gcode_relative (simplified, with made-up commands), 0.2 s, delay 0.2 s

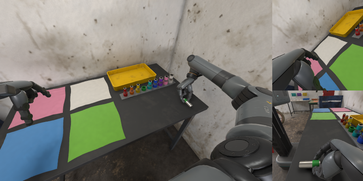R 422 -488 821, -58 7 -81, 28 95 -12, 4, tips 15 33 123, 25 63 124, 6 45 64, -13 42 57. L 471 192 1023, 0 0 -100, -99 17 0, 71, tips 17 13 122, 29 -105 124, 6 -44 75, -13 -40 67. Base. Camera 127 -32 1311, 68 -28 -68, -38 -92 0

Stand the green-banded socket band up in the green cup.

T1 G91 G1 X5.2 Y7.4 Z12.4 A-2.9 B-3.4 C-2.5 S0.0
T2 G91 G1 X0.0 Y0.0 Z0.0 A0.0 B0.0 C0.0 S71.0
